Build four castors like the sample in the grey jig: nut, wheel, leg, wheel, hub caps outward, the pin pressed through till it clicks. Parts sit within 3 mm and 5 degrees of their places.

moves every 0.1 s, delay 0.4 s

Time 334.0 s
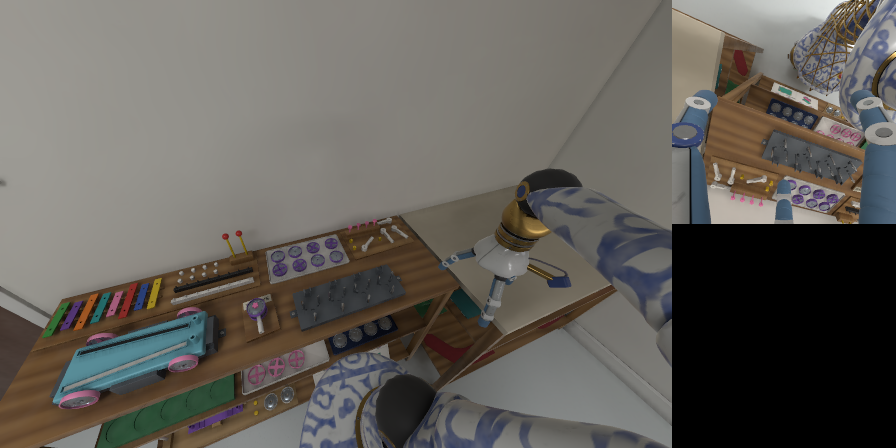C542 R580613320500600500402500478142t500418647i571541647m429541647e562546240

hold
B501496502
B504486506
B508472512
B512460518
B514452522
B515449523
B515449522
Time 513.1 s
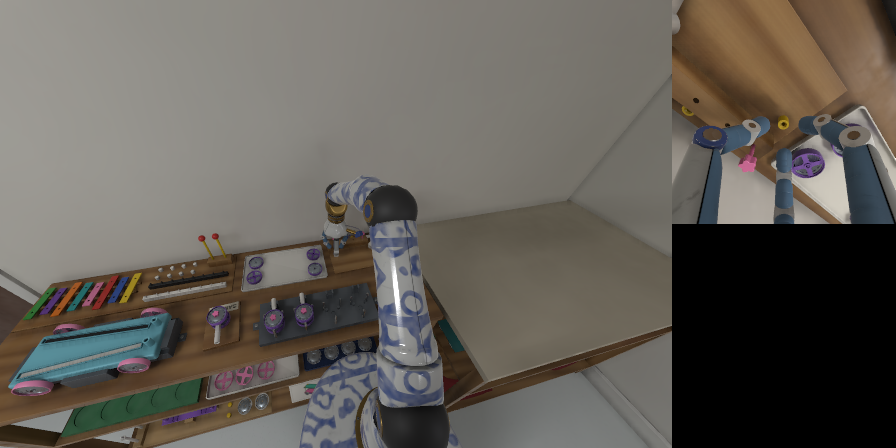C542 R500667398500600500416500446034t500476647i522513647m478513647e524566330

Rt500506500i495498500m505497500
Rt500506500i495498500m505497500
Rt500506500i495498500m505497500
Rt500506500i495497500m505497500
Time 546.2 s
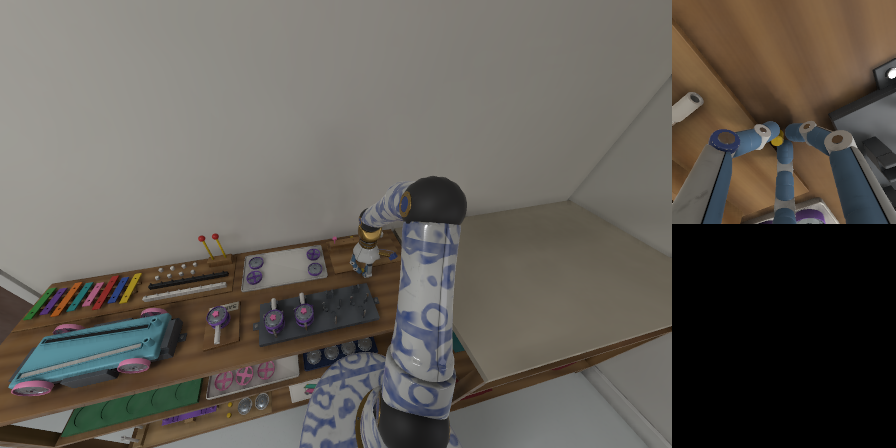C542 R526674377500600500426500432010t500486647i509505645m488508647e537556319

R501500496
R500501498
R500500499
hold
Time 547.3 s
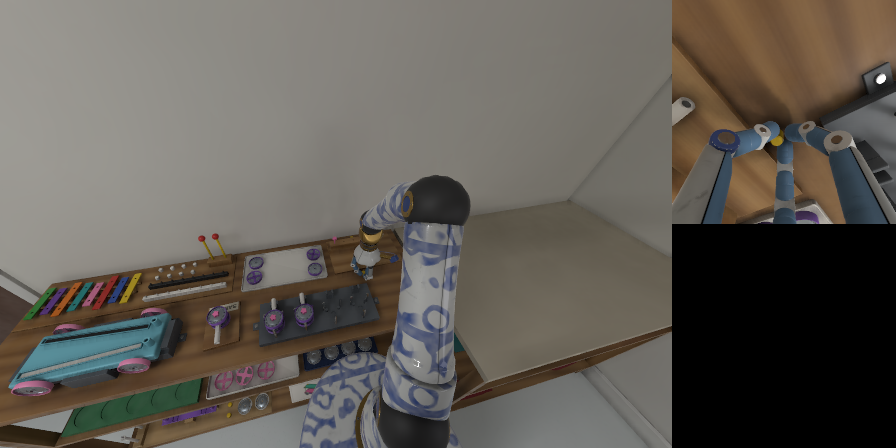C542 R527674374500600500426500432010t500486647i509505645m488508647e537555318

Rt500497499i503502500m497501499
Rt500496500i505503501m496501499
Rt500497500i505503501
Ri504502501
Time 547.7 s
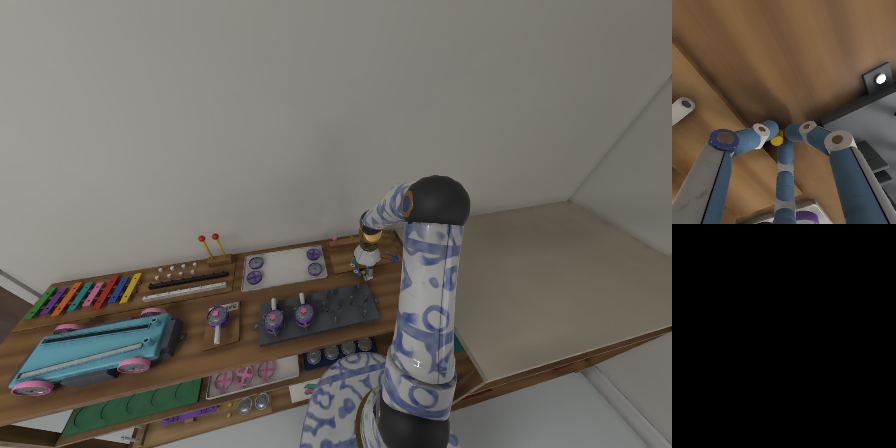C542 R527674375500600500426500432012t500484647i509505645m487509647e537555318

Ri503501501
Ri502501501
R500500500
R500500501
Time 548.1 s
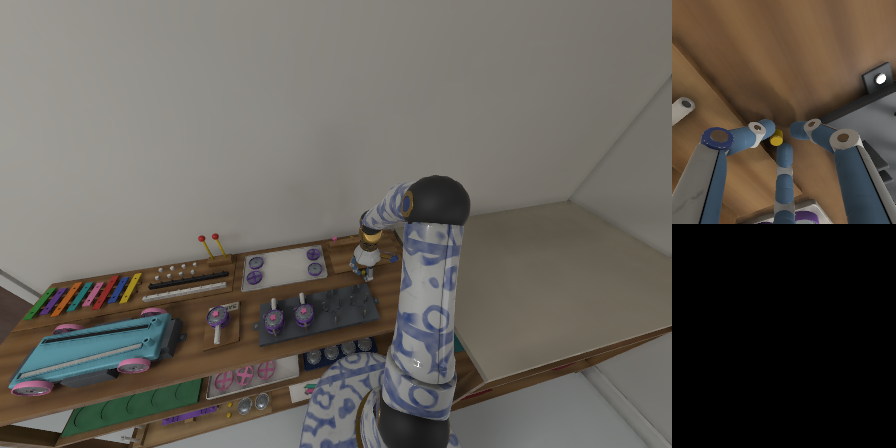C542 R527674375500600500426500432021t500480647i514508645m484510646e537555318

R499500503
R499500504
R499500503
R499500502
hold
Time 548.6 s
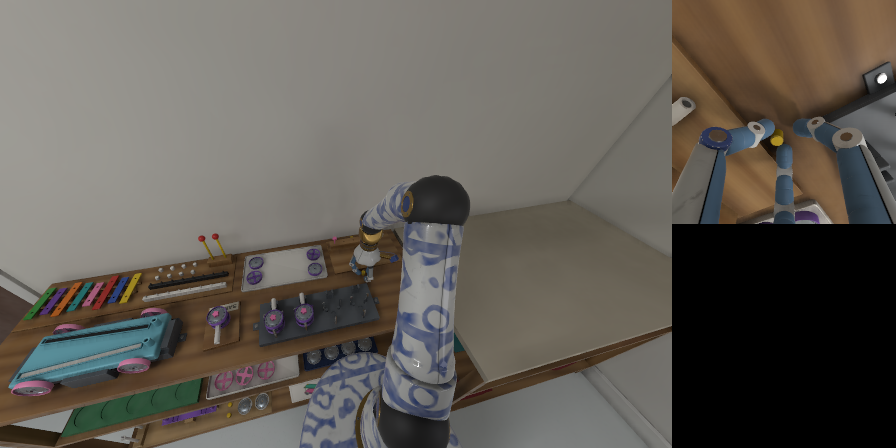C542 R527674375500600500426500432024t500480646i517510646m483511646e537555318

hold
hold
R500500502t500504500i496498500m504497500
R500501503500500501500
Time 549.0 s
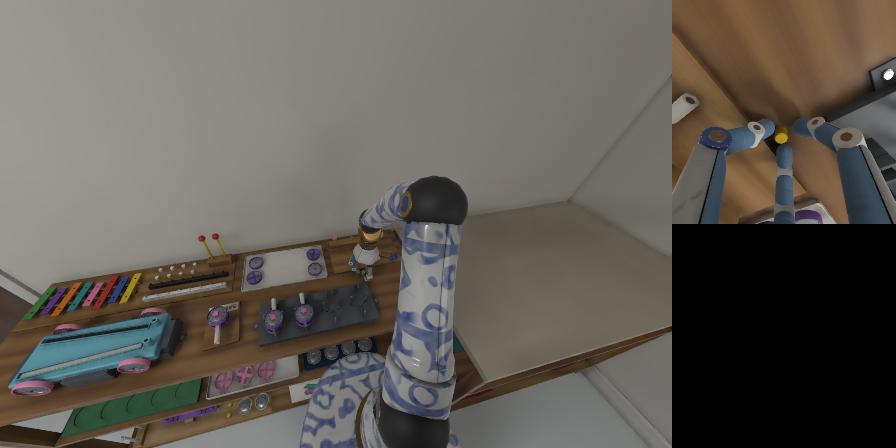C542 R526675376500600500426500432024t500480646i517510646m483511646e537555319

Rt500504500i496498500
R500500501t500504500i496498500m504497500
Rt500504500i496498500m504498500
Rt500504500i496498500m504498500
Rt500501499i499499499m502499499
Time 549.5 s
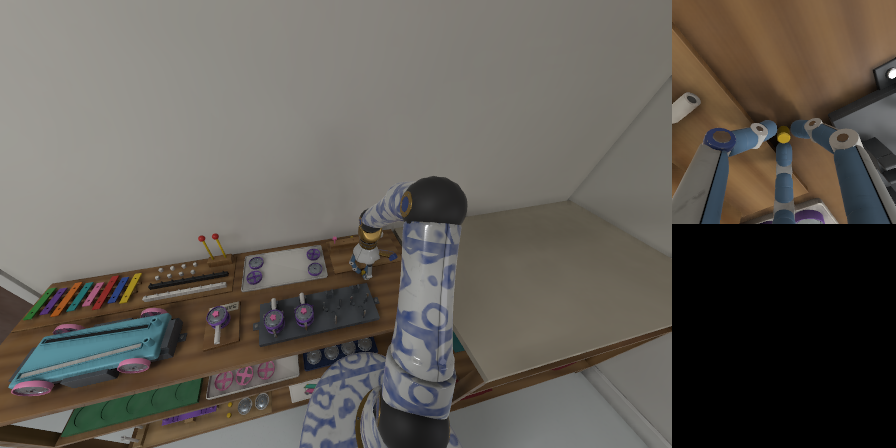C542 R526675377500600500426500432017t500483646i514508646m486508646e537556319

Rt500503498i496497497m504497497
hold
Ri496498498m504498498
hold
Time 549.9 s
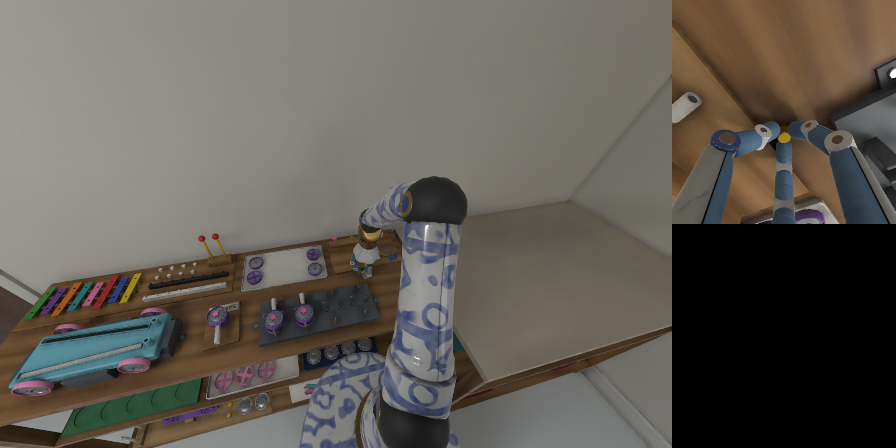C542 R526675377499600500426500432011t500486647i512507647m488507647e537556319

hold
R500497500
R500495500
R500492500
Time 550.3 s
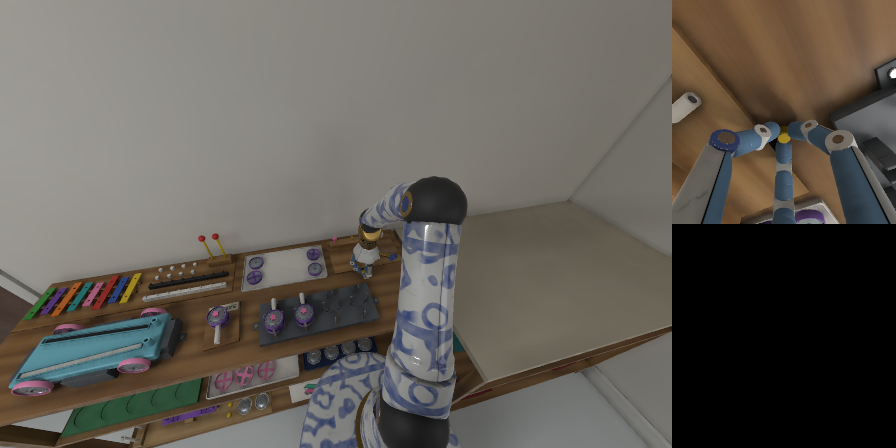C542 R526675377499600500426500432010t500486646i511506646m489506646e537556319

R500490500500500499500
R499490501503503493500
R497491502506506488500
R495492504508507485500
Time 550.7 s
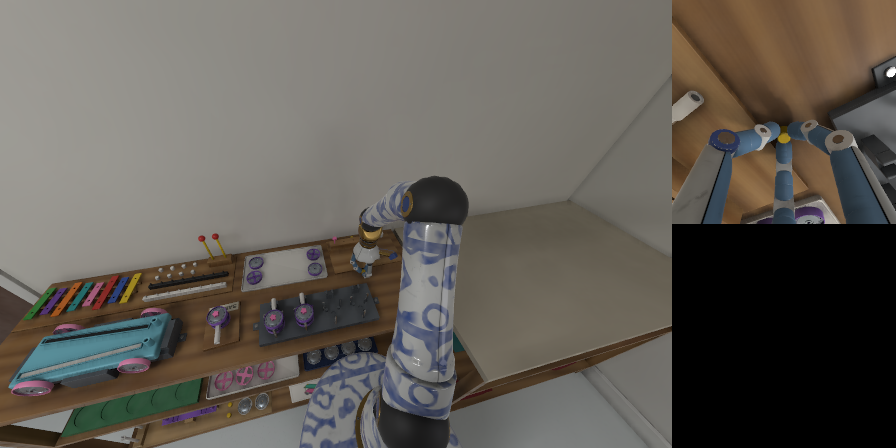C542 R526673377499600500426500432010t500486646i511506646m489506646e537556319

R495494506508508485500
R493496509508508484500
R492498511507508484500
R491500512508508485500
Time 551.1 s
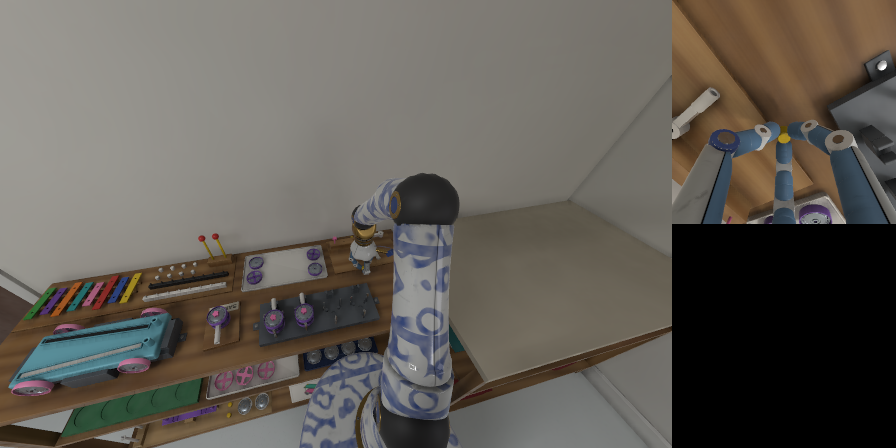C542 R526669378512599506423513437010t500486646i511506646m489507646e532553316

R491501512508507485500
R491502512508507484500
R491504513508508484500
R491505512508508485500
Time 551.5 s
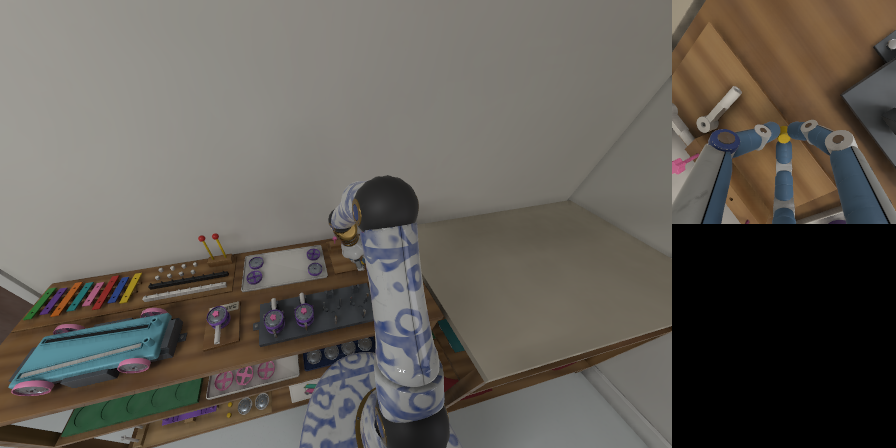C542 R523667382532594513422535448010t500486646i511506646m489507646e517553316

R492505511508508485500
R494506509507507485500
R494507508507507485500
R496507506508508485500
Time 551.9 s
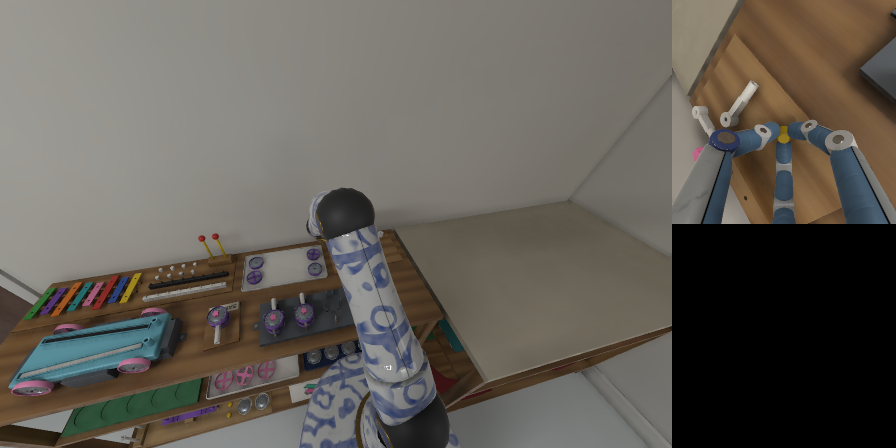C542 R520668388557580519428560465010t500486646i511506646m489507646e503561319

R497506503508507486500
R499504501504504491500
R500502500501501497500
hold
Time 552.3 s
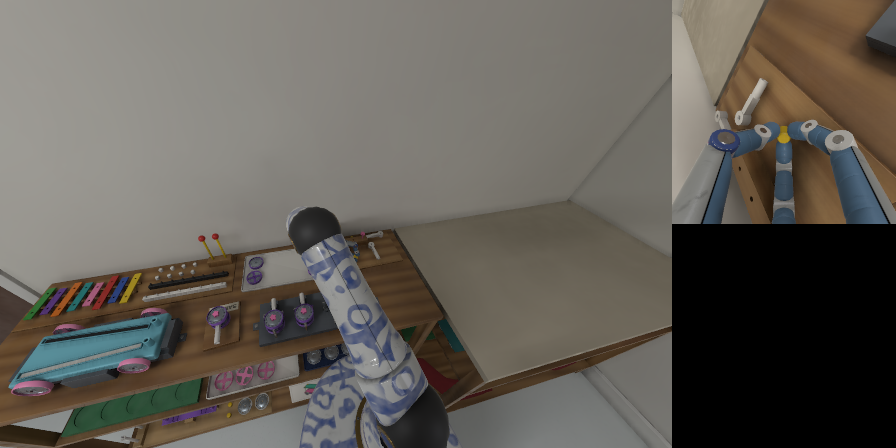C542 R517670393576562520441578481010t500486646i511506646m489507646e490574323

hold
Rm503497498
hold
R500501500
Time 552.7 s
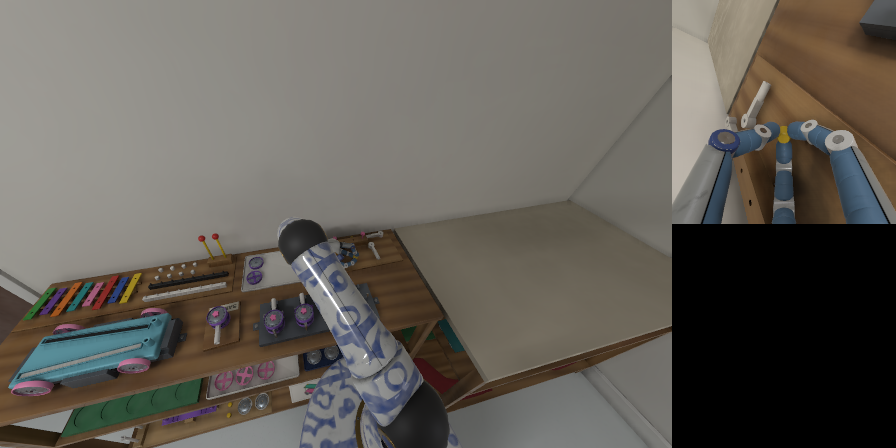C542 R517671393583553519448585488010t500486646i511506646m489507646e483583325

R500502500
hold
R500501500
hold
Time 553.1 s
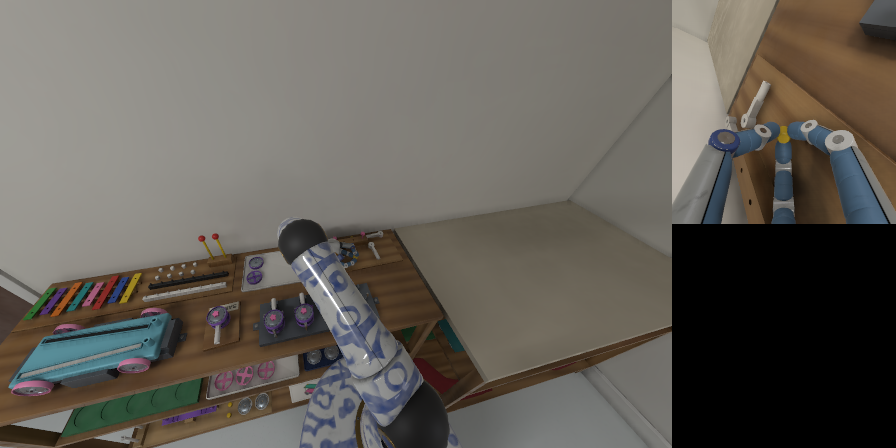C542 R517671393583553519448585488010t500486646i511506646m488506646e483582325

R500500500
hold
hold
hold
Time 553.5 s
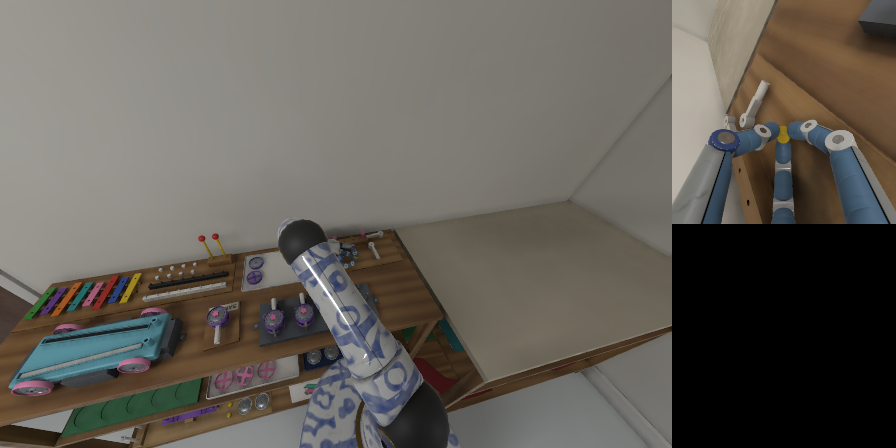C542 R517672393583553519448585488010t500486646i511506646m488506646e483583325

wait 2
Ri498499499m503499499
R501499500501501500500t500501500i499500500m501500500
Rt500499500i501500500m499500500
R500499500t500499500i501500500m499500500
R500498500t500498500i502501500m498501500
R500498500t500498500i502501500m498501500
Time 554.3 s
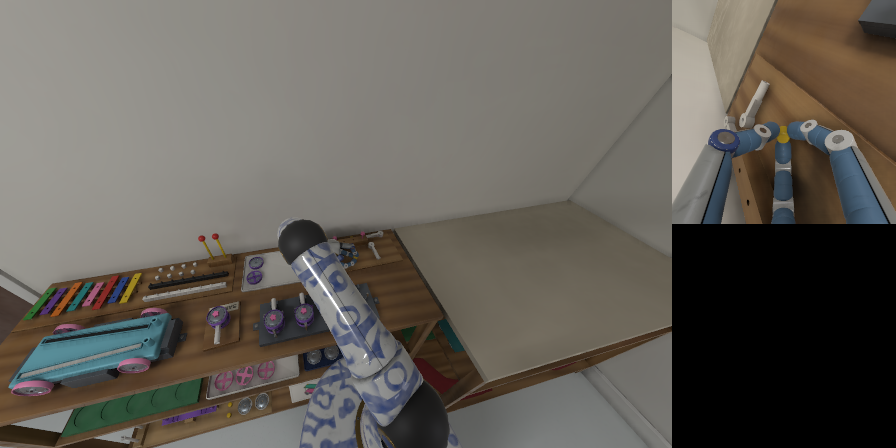C542 R517672393583553519448585488011t500486646i511506646m488506646e483583325

R500498500t500496500i504503500m496502500
R500497500t500496500i504503500m496503500
R500495500
R500494500499500501500
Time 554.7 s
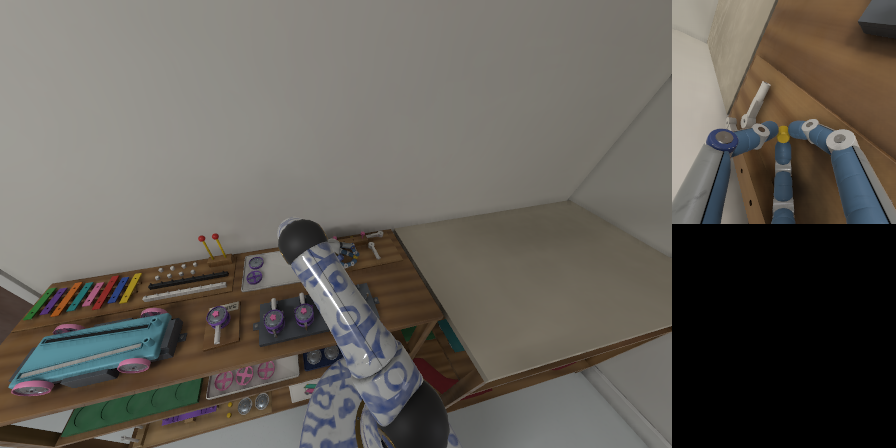C542 R517671393583553519448585489014t500484647i513507646m487507646e483583325

R501494500498500507500
R501494500497500515500m500501500
R502494501496500518500
R502495501496500518500
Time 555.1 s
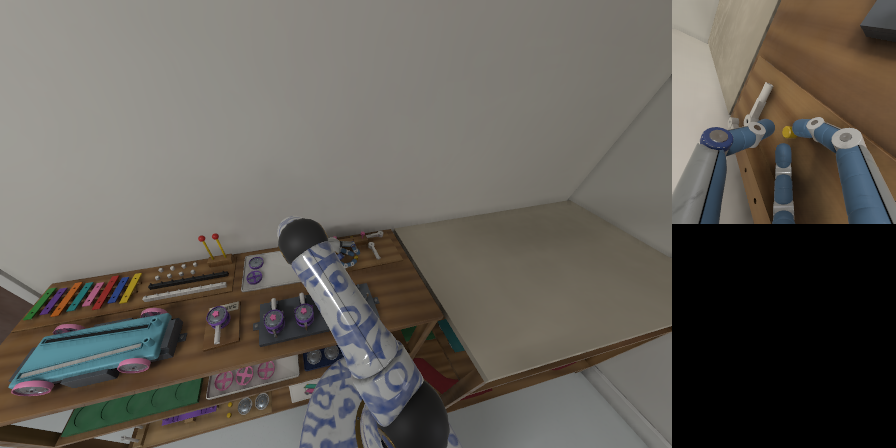C542 R517669393583553519448585489023t500480647i517510646m483509646e483582325

R502496501496500519500
R503496500496500519500
R504496501496500519500
R504496501496500519500
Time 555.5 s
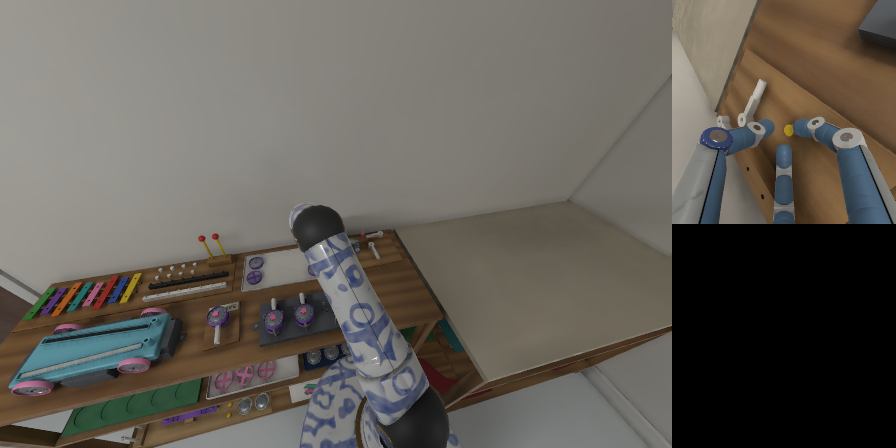C542 R517668393570570516432571485024t500480647i517510646m483510646e491573324

R504496501496500519500
R505497501496500519500
R505498501496500519500
R505498501496500519500
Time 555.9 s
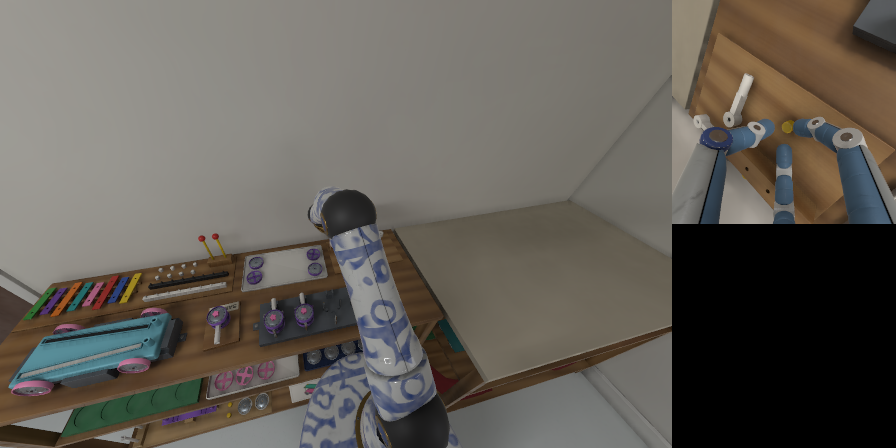C542 R518667393550586512416551481024t500480647i517510646m483510647e505565324

R506498501495500519500
R506498502496500517500
R504500501498500511500
hold
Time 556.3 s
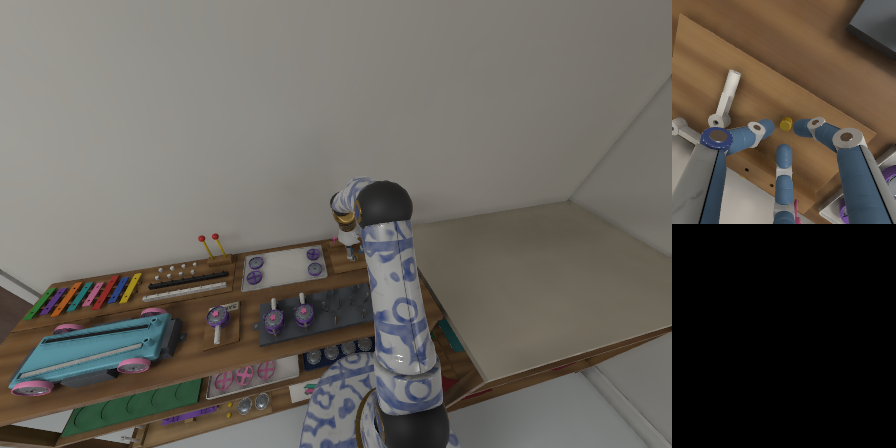C542 R519666393520598505405521479024t500480647i517510646m483510647e519560324

hold
hold
R503503500499500500500
R506508500
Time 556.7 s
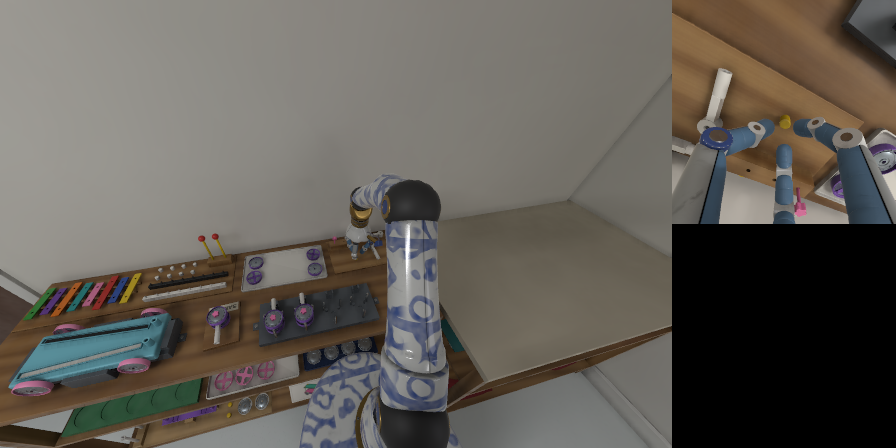C542 R520666394500600501402501478024t500480647i517510646m483510647e531561325

R505511500
R503511500
R501509500
R501507500
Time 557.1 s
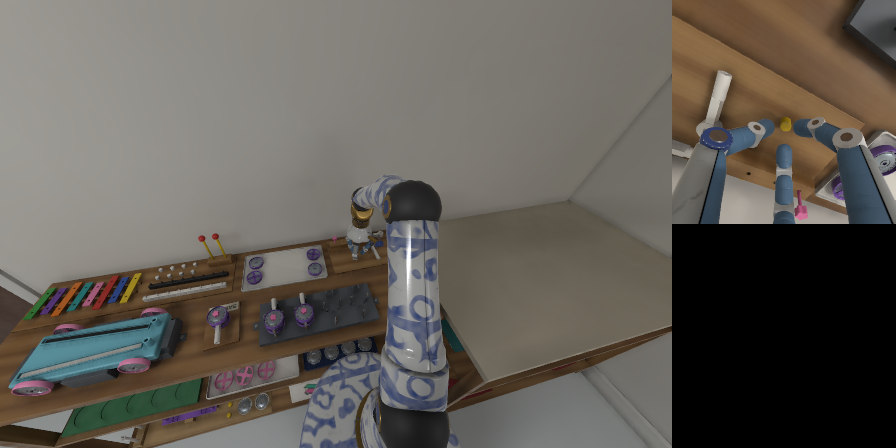C542 R521667394500600500402500478024t500480647i517510646m483510647e532561326

R500504500
R500502500
hold
hold
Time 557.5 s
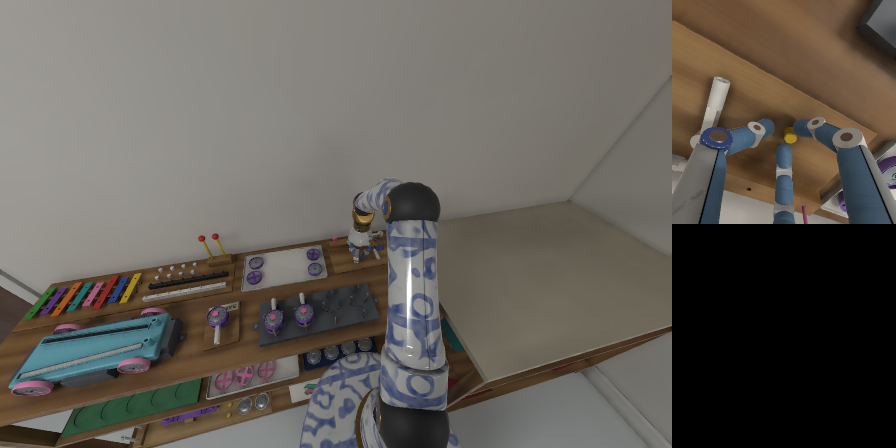C542 R522672394500600500402500478024t500480647i517510646m483510647e532563327

hold
Rt500505500i496498500m504497500
hold
Rt500505500i496498500m504497500
Rt500503498i496498498m504498498
Rt500503498i495497497m505498497
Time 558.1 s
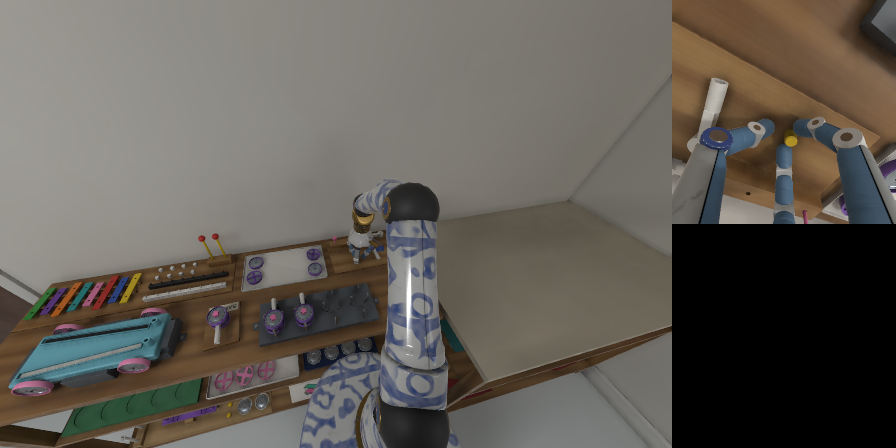C542 R522673394500600500402500478024t500480647i517510646m483510647e532564328

Rt500503499i495497498m505498498
hold
hold
hold
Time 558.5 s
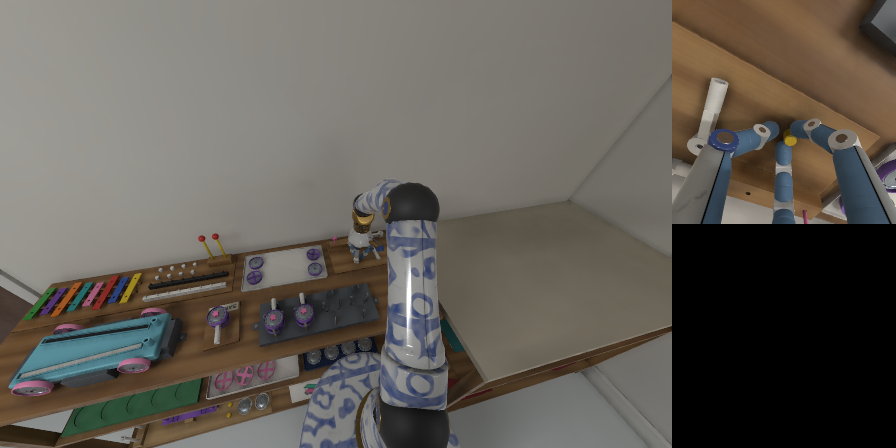C542 R522673394500600500402500478015t500486646i514508646m486507647e532564328

Rt500497502i499502501m501501501
hold
R500499500
R499498499500500496500t500499500i498501500
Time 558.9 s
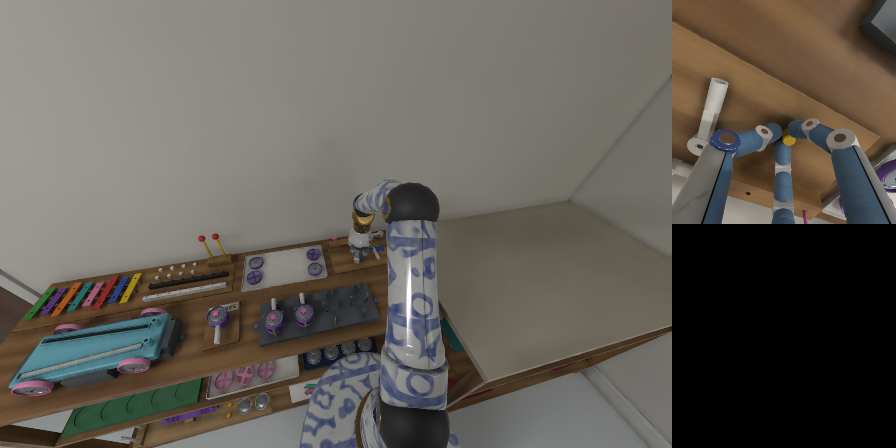C542 R522673394500600500402500478011t500488645i513506646m487506646e532564328

R498498499502500489500m503500499
R496498499503500484500i498500499
R496499498504500482500
R496499499504500482500i497500499
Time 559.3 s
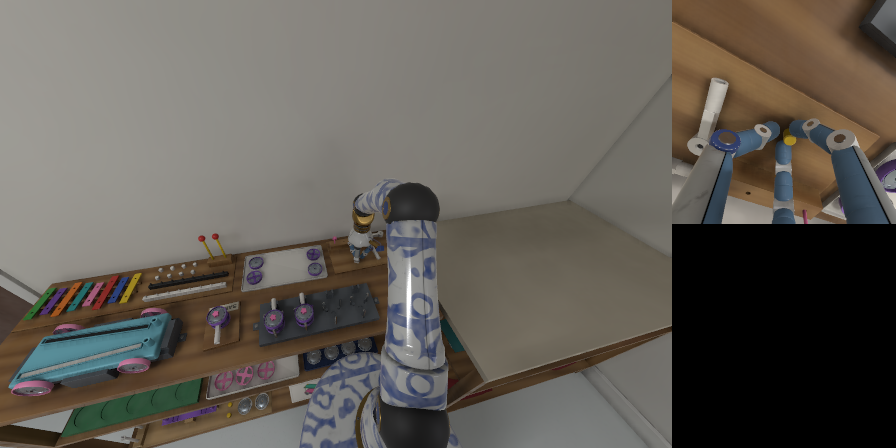C542 R522673394500600500402500478014t500486647i514508647m486507647e532564328

R495499499504500482500i497499499
R495500499504500482500m503500498
R496500498504500482500i497499498m504500498
R496501498504500482500
